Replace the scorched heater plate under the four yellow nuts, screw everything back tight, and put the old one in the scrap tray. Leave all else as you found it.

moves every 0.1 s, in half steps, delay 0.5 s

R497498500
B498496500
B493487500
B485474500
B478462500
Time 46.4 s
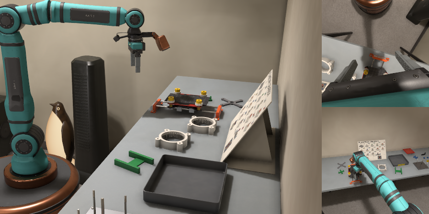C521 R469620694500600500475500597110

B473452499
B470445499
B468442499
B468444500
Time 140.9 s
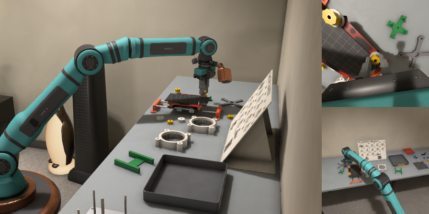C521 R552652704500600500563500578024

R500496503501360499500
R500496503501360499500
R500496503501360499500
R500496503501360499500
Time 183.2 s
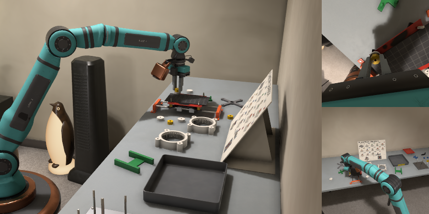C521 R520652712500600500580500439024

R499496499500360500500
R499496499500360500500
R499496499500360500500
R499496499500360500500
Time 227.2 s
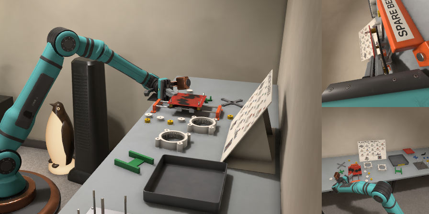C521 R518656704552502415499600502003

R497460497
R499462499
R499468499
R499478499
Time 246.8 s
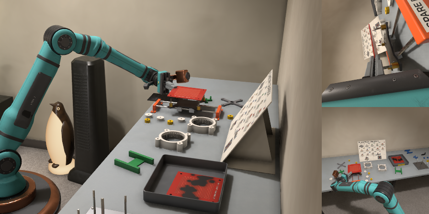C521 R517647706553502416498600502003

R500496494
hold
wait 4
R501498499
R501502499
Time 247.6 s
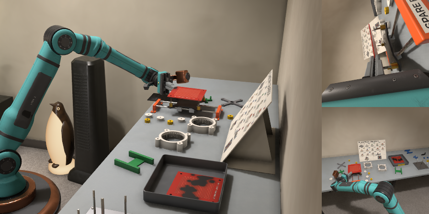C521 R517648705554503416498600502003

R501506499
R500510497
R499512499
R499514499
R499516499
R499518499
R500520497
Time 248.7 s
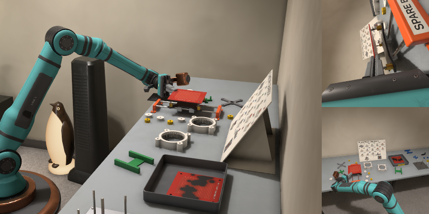C521 R518651705554503416498600502003

hold
hold
R499498499
hold
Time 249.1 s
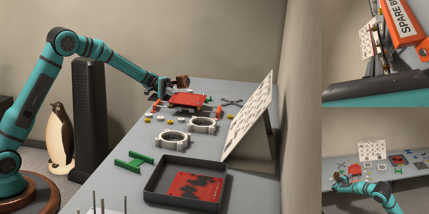C521 R518655705554503416498600502003

hold
R499498499503500500510
hold
hold
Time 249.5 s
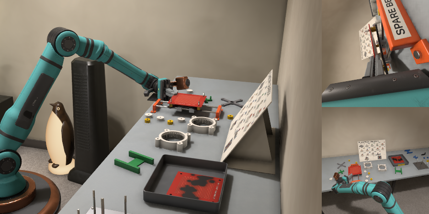C521 R518656705554501416499600501003

hold
R496498502
R489498512
R480496528
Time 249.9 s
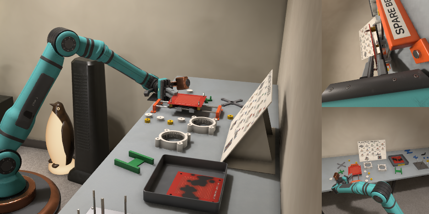C521 R518656705554502416499600501013

R470496543
R466488550
R467474548
R466460550
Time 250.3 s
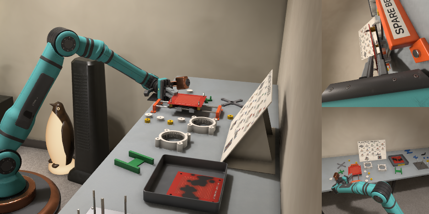C521 R518656706554502416499600502013

R459458557500496500500
R444470576500492500500
R430488596499490499500
R419504610499488499500
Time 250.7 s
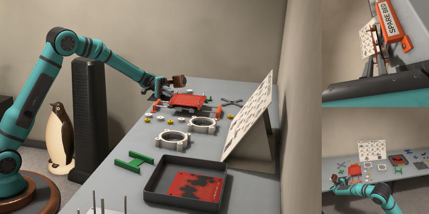C521 R513656713554502416499600502013

R415512618499488499500
R415522615500488500503
R421536609500488500500
R431558594500488500500
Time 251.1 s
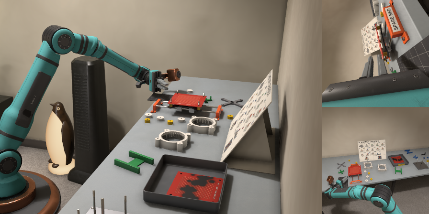C521 R505650724556502417499600502013

R443576578499488499500
R463578550499490499500
R487572520
R507550493
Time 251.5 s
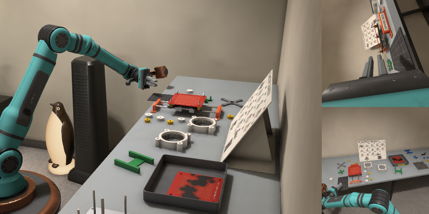C521 R491652744562501421499600501016

R515530481
R513512482
hold
R503498494
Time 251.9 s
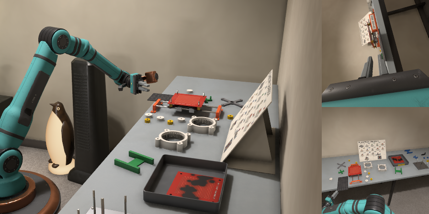C521 R482665757567500426500600500016

hold
hold
R503496494
R508496488
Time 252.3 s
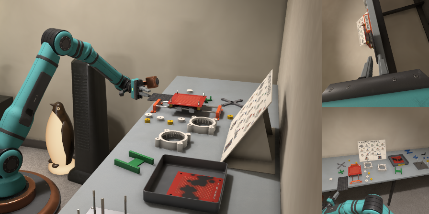C521 R484671755567500426500600500016

R515496481
R520498475
R521498473
R520498475
R515496481
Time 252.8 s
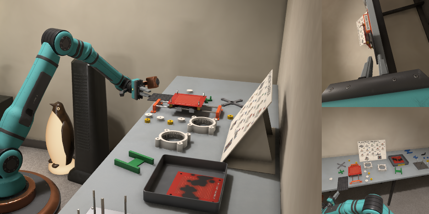C521 R485671754567500426500600500016

R509496487
R504496493
hold
R500496497501500501484
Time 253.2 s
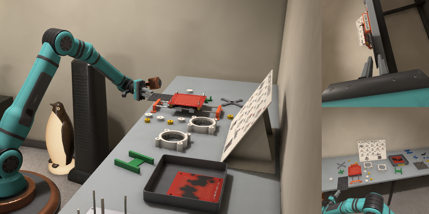C521 R488671750567500426500600500016

hold
hold
hold
hold
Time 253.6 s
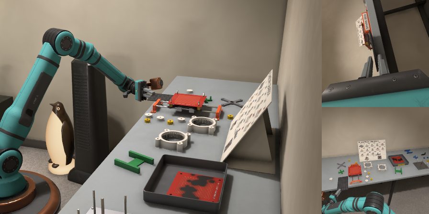C521 R490671748567500426500600500016

R499490499
R499482499
R499468499
R497460497
R497460497
R497466497
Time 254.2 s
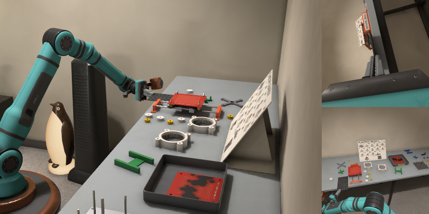C521 R490671748567501426499600500003

R500480497497500497500
hold
R500496497
R499496499
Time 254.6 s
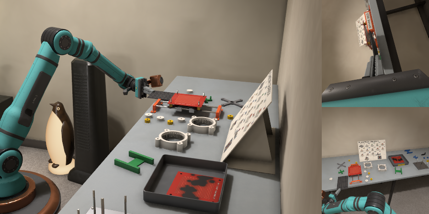C521 R490666748567502426499600501003

hold
hold
hold
R499472499
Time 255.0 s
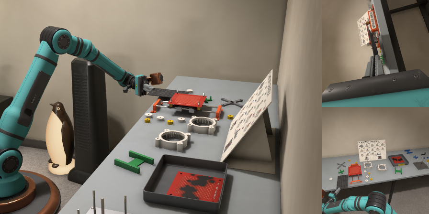C521 R490663748567501426499600500003

R500446497
R504412487
R511400470
R529414435
R545444403
R557472374
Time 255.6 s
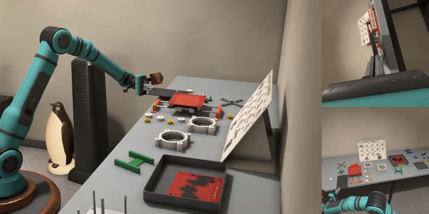C521 R490662748567500426499600500003

R561486364
R562490359
R562492362
R556498375
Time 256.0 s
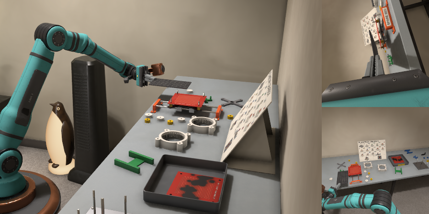C521 R493647742567501426499600500003

R546504399
R528514433
R514516467
hold
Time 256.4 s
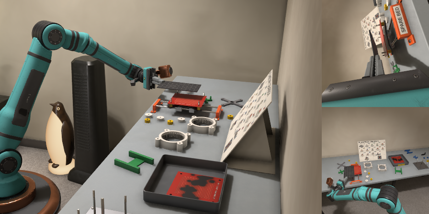C521 R504645720567500426499600500003

hold
hold
hold
R498498496
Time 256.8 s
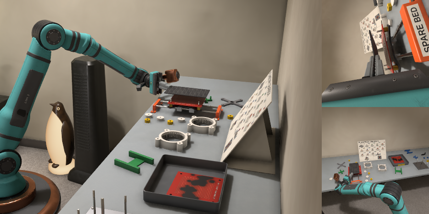C521 R512646704567501426499600500003

R498500496
R498506496
R499508499
R499512499
R499514499
R499518499
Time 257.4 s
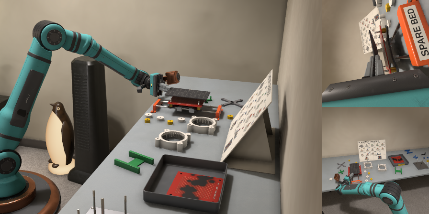C521 R512648703567501426499600500003

R499518499
R499518499
R499514499
R500510497501500499500
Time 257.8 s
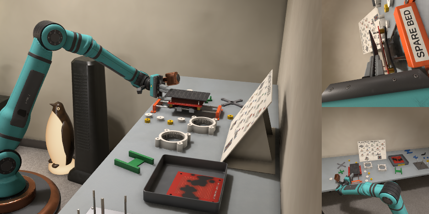C521 R512650703567501426499600500003

R500506497
hold
hold
R499498499
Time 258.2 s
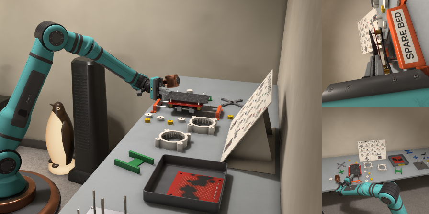C521 R512653703567500426499600500003

hold
hold
R499498499500500500512
hold
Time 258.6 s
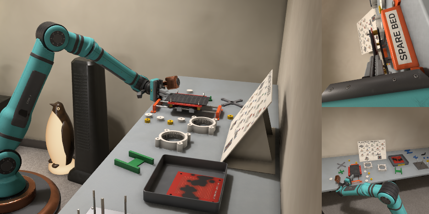C521 R512655703567500426500600500003

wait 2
R493498502
R484496512
R470496527
R460494542
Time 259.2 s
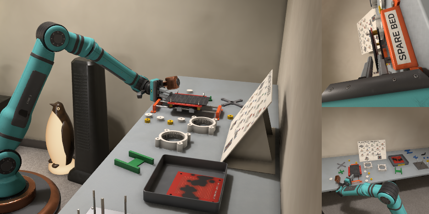C521 R512655703567500426500600500015

R457484548503500500500
R463464544504502501500
R487456545519508506500
R515462552539518511500
R546482566562528518500
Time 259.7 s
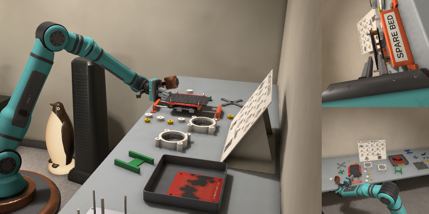C521 R510655705567500426500600500015

R564498579578536522500
R571508588585538525500
R573510595588540525500
R573510598589540524500
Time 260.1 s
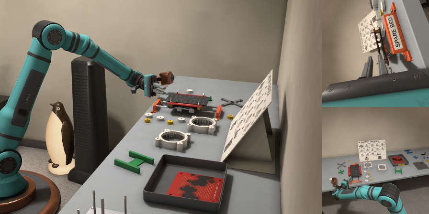C521 R504651713566503425499600503015

R572508603589540524500
R572506603591540525531
R572502605591540525500
R573502604589540524500
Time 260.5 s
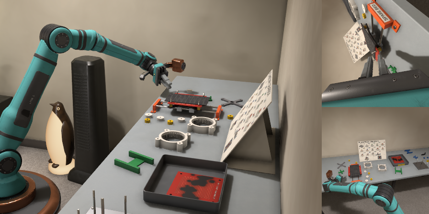C521 R513650726549541423492590543015

R570504601583538524500
R558520582569532519500
R538542553547522513500
R518558527526512507500
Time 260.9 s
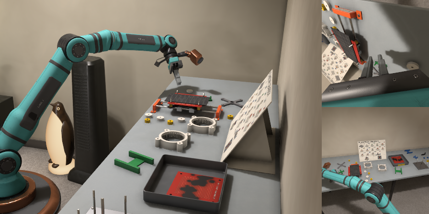C521 R525652744524581446497556583017

R503558508
R500544500
R499524499
R497506497
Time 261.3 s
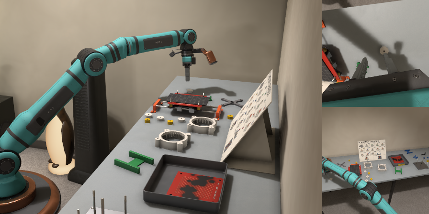C521 R538653761503599488513511599046

hold
hold
hold
R500502497
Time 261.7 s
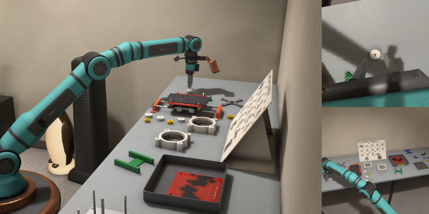C521 R540663765500600499518501598046

R500510497
R499520499
R497524497
R497522497
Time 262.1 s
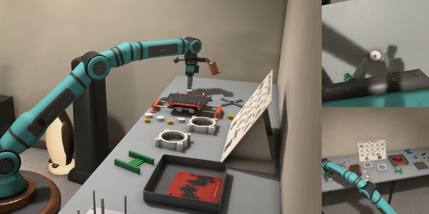C521 R540664765500600500518500598046

R497514497
R499506499
R499500499
hold
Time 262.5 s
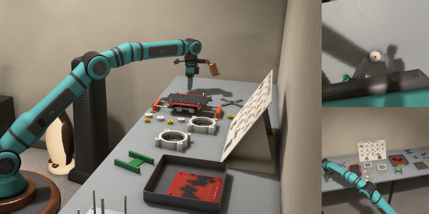C521 R540667765500600499518501598046

R500498497500500500481
hold
hold
hold
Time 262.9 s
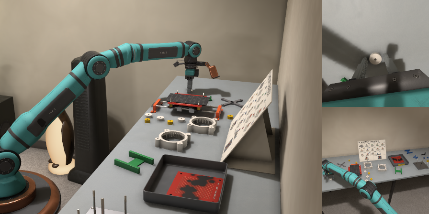C521 R540669765500600500518501598046

hold
R497496497501500499495
hold
hold
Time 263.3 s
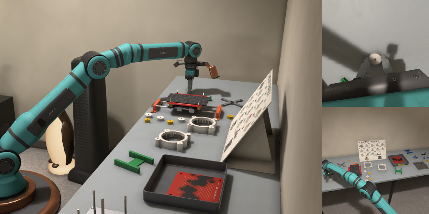C521 R540670765500600499518501598031

R499496499
hold
R499486499
R499468499
R499436499
R499402499500504500500
R501384487500506500500
R503384470500510500500
